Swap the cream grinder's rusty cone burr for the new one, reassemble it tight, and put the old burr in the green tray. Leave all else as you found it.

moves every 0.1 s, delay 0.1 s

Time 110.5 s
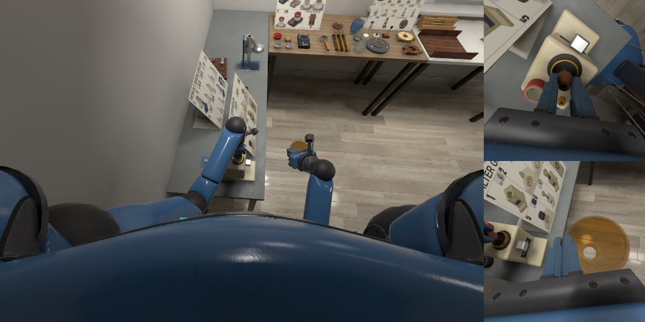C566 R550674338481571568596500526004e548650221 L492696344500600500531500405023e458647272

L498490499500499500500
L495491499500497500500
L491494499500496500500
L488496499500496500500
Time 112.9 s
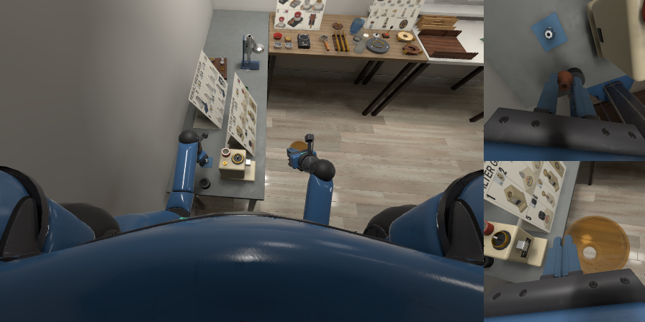C566 R550674338481571568596500526004e548650221 L445712340500600500580500440023e444651260

L492512500500496500500
L493512500500497500500
L494512499500497500500
L494512499501497500500
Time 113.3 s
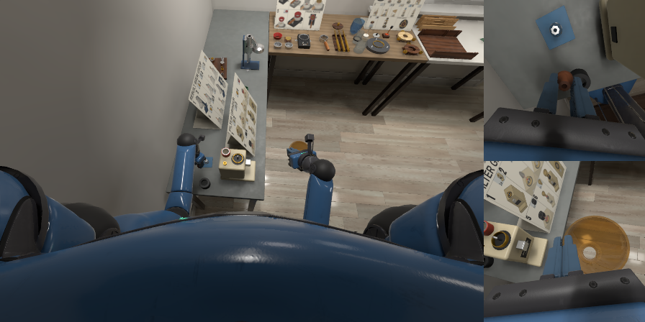C566 R550674338481571568596500526004e548650221 L441719340500600500583500445023e443651261

L495513500501497500500
L495513500500497500500
L495512500500498500500
L496512499500498500500
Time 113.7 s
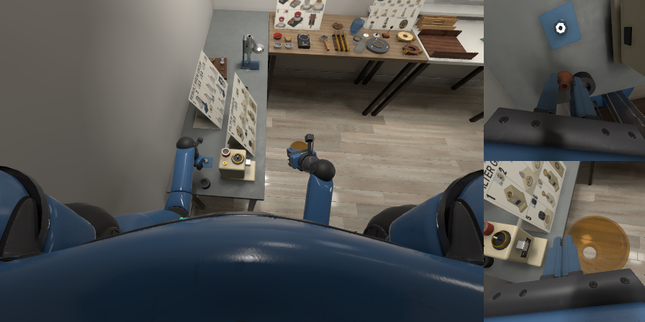C566 R550674338481571568596500526004e548650221 L439724340500600500586500448023e443651261

L497513499500498500500
L497512499500498500500
L497512499500498500500
L498512500
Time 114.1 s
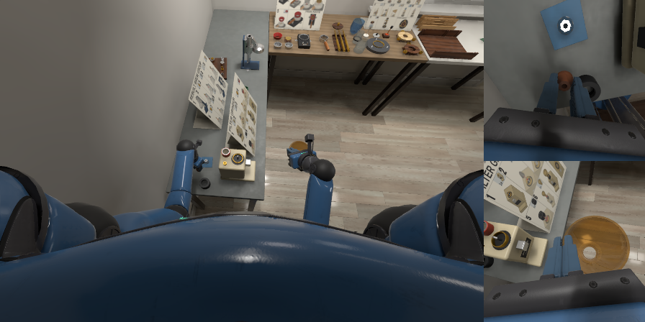C566 R550674338481571568596500526004e548650221 L437730340500600500587500451023e443651263

L498512500500498500500
L498512500
L499513500501499500500
L499513500501499500500
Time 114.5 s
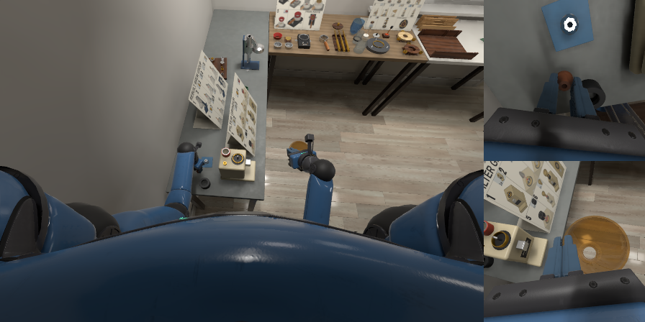C566 R550674338481571568596500526004e548650221 L436736340500600500588500453023e442650265

L499512499500499500500
L500512499500499500500
L500512500500499500500
L500510500
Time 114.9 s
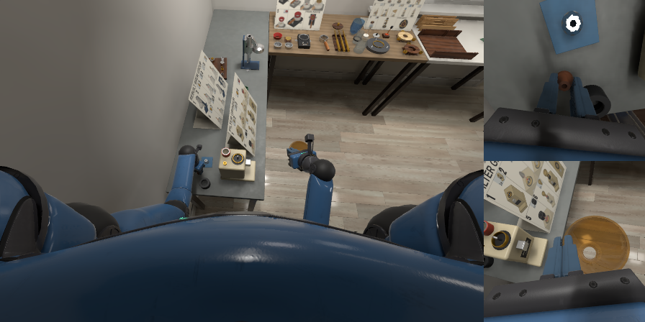C566 R550674338481571568596500526004e548650221 L436742340500600500589500455023e442650267

L500508500
L500506500
L500503500
hold
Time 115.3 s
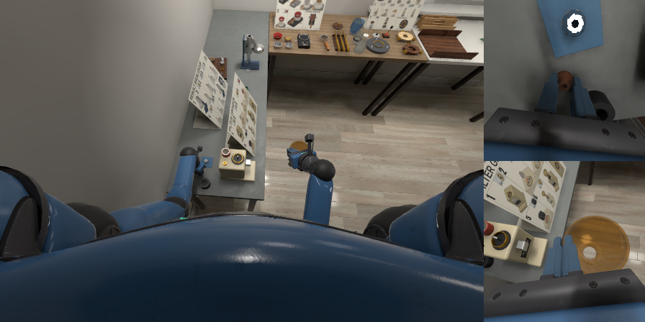C566 R550674338481571568596500526004e548650221 L436746340500600500589500455023e442649269

L500500500
hold
L500500500500500500510
hold
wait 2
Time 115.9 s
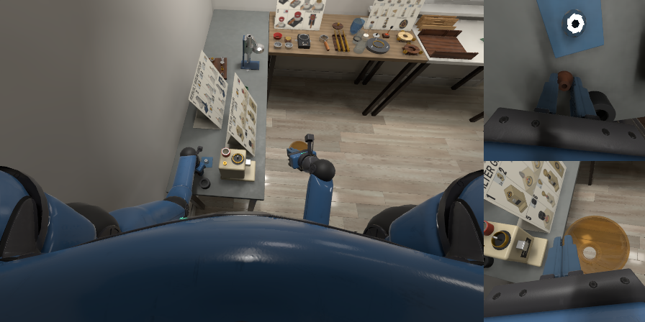C566 R550674338481571568596500526004e548650221 L436746340500600500589500455023e442649270

hold
hold
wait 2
L500492500
L501484501500499500505
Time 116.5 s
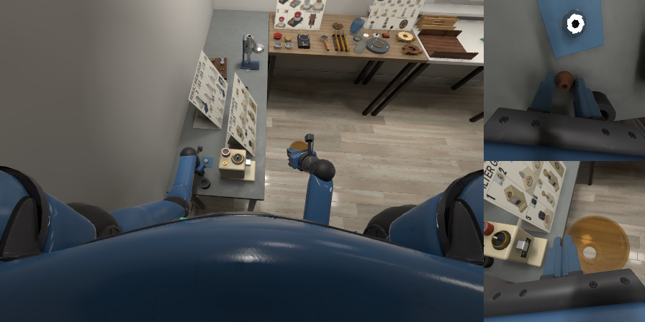C566 R550674338481571568596500526004e548650221 L436745340500600500589500455033e442649270

L504481508
L508482518
L513488531
L517495538
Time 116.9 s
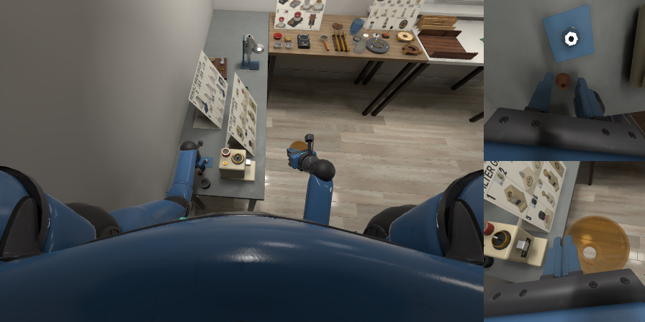C566 R550674338481571568596500526004e548650222 L439737348500600500590500456038e443648275

L514498533
L509500521
L504500509
hold
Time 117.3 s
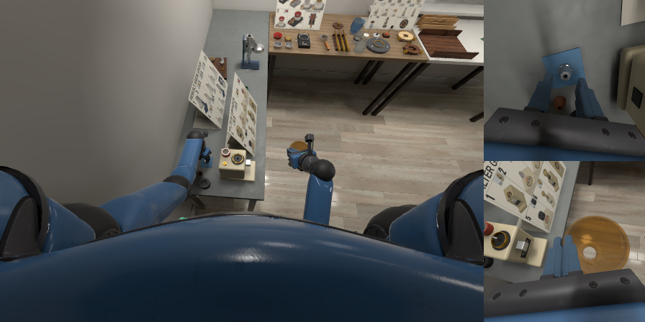C566 R550674338481571568596500526004e548650221 L443737357500600500590500456038e444643285

L500499499
hold
L500501500
L501506500500501500500
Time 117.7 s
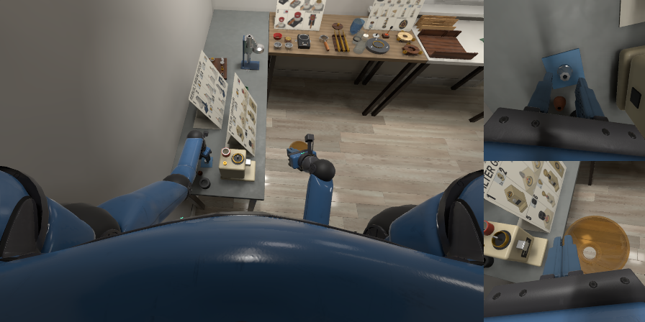C566 R550674338481571568596500526004e548650222 L444737358500600500590500456038e444642287

L501511500
L501514500
L500515500
L500514500
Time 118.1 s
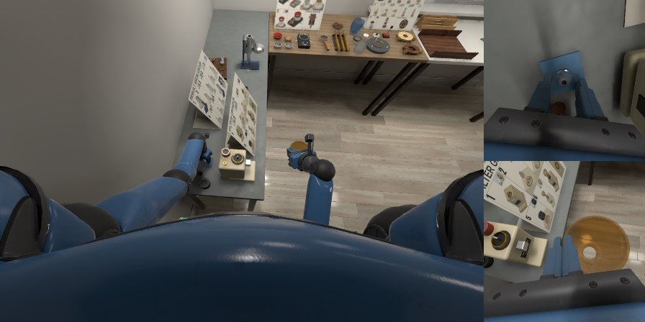C566 R550674338481571568596500526004e548650221 L444743358500600500589500455038e444641290

L500511500
L500506500
hold
hold
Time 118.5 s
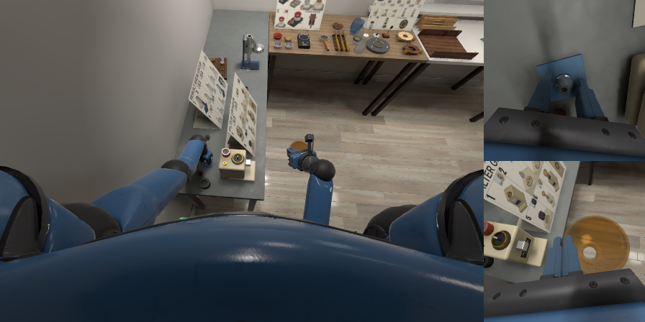C566 R550674338481571568596500526004e548650221 L444747358500600500589500455038e444636296

L500499500500500500495
hold
L500500500
L500500500500500500495
hold
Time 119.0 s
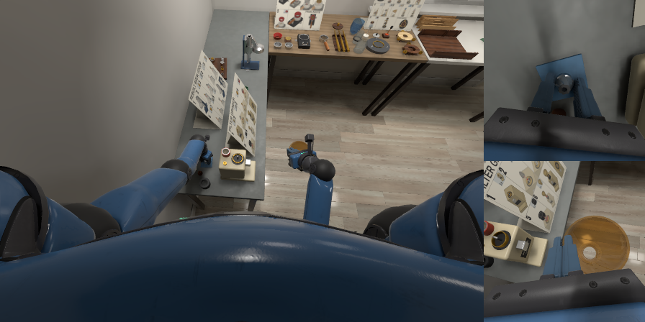C566 R550674338481571568596500526004e548650221 L444747358500600500589500455033e444636297

L500500500500500500495
hold
hold
hold
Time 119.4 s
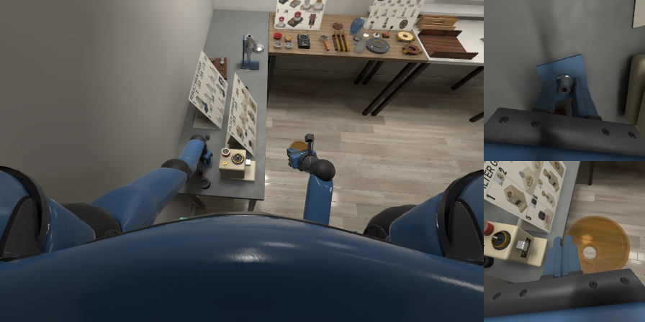C566 R550674338481571568596500526004e548650222 L444747358500600500589500455026e444636297

L500500499500500500495
hold
hold
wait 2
L500492500
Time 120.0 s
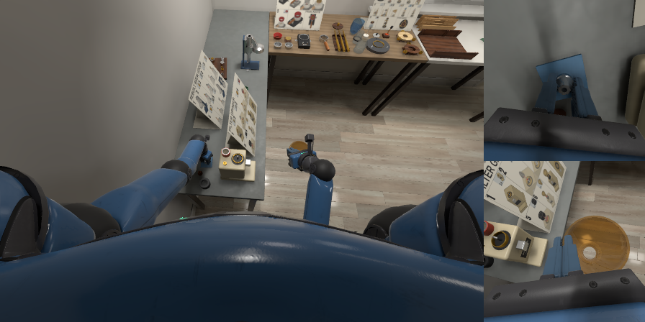C566 R550674338481571568596500526004e548650221 L444747358500600500589500455026e444636297

L500482500500499500500
L500471500500498500500
L501461499500498500500
R500499499 L502454497500498500500
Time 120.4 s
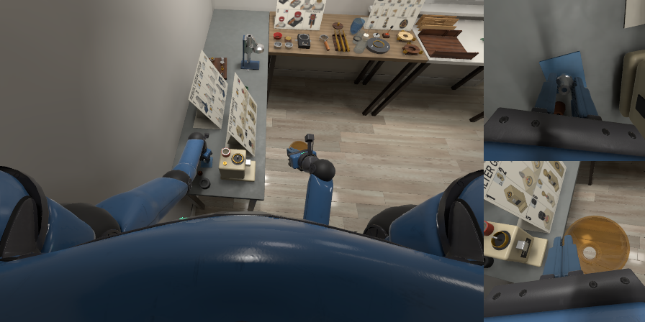C566 R550674338481571568596500526004e548650221 L444739358500600500590500456026e444642288

L503451497500497500500
L504449496
L506449495499498500500
L511452491
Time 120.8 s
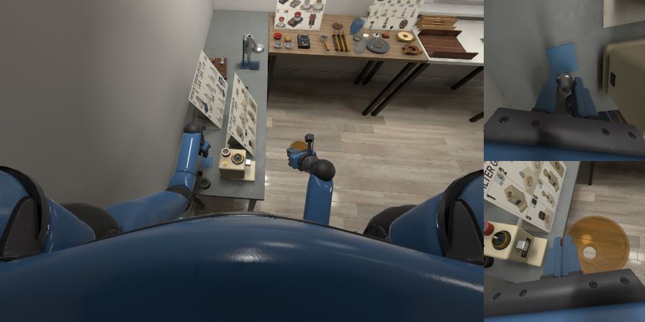C566 R550674338481571568596500526004e548650221 L445715356500600501591500459026e445647276

L516455486
L522466481500502500500
L527480477500505500500
L536490477499508500500
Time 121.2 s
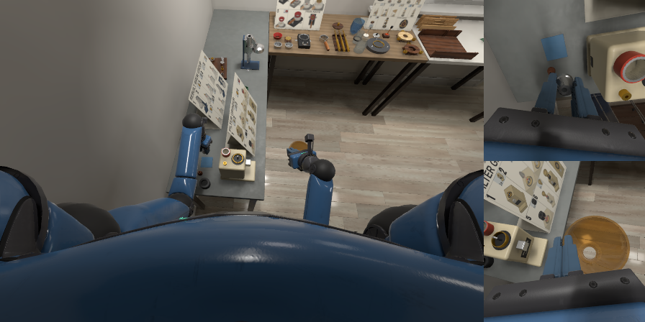C566 R550674338481571568596500526004e548650221 L452699351500600501591500459026e446649271

L544495481499510500500
L549498488500510500500
L551498495500510499500
L550498501499510499500
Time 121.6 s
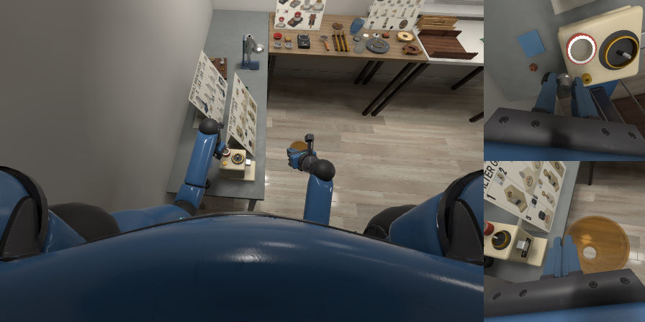C566 R550674338481571568596500526004e548650222 L470696343499600501585501447026e450650266

L545498503499508500500
L535498504500506500500
L523498503501504499500
L511499502
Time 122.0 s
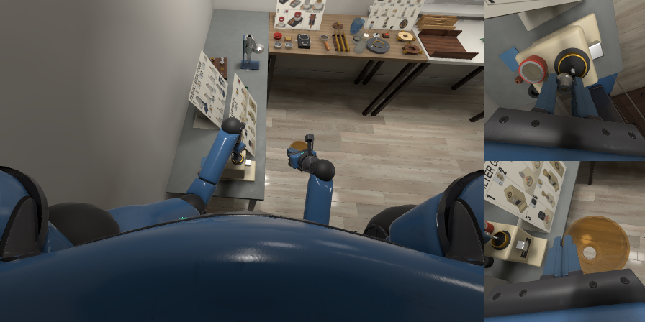C566 R550674338481571568596500526004e548650221 L490696343499600500577501436026e457647272

hold
L500499500
hold
hold
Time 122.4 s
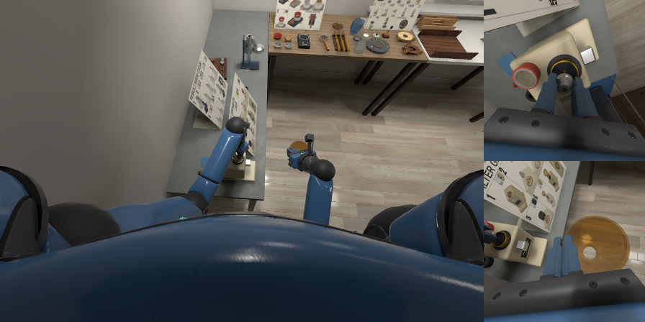C566 R550674338481571568596500526004e548650221 L493695344500600501577500436026e458647272

L500503500
L500506499499500500500
L500507499
L500507500
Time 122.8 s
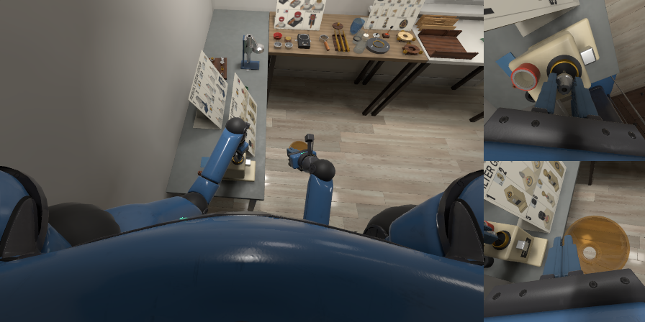C566 R550674338481571568596500526004e548650221 L492697344500600500577500436026e458647272

L500509500
L500510500
L500509500
L500508500
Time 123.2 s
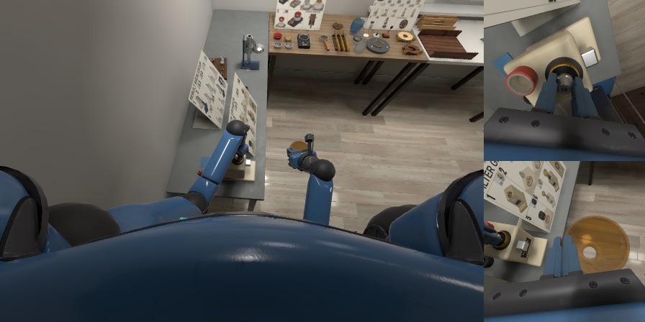C566 R550674338481571568596500526004e548650221 L493702344500600500577500436026e458647272

hold
L500501500
hold
hold
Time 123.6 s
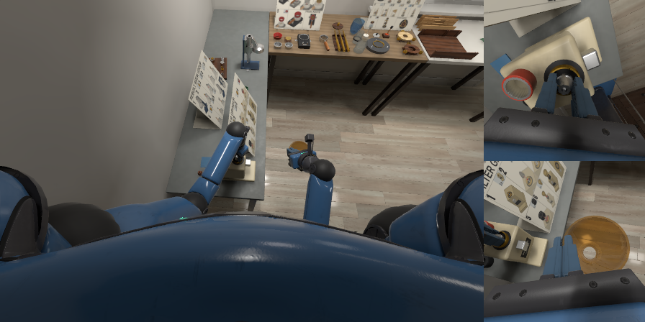C566 R550674338481571568596500526004e548650221 L493703344500600500577500436026e458647272

L500499500500500500512
hold
hold
hold
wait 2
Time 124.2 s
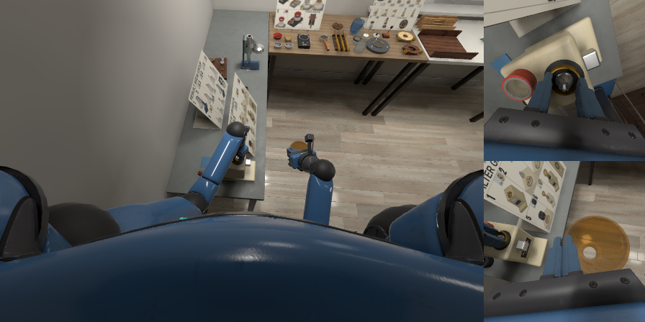C566 R550674338481571568596500526004e548650221 L493703344500600500577500436038e458647272

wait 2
L500494499
L499487499500500500489
L497483498
L492482496500499500500
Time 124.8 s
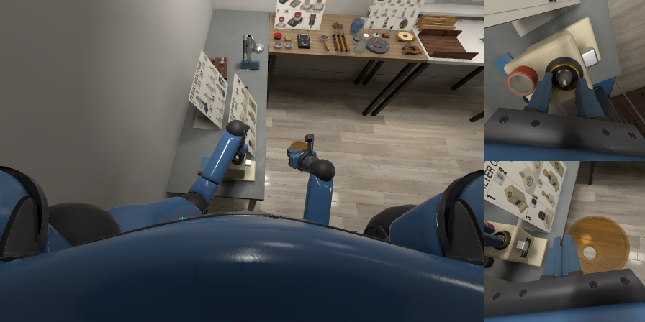C566 R550674338481571568596500526004e548650221 L492700344500600500577500436038e458647272

L482488492500497500500
L472497488500495500500
L469506486500494500500
L472511487500494500500
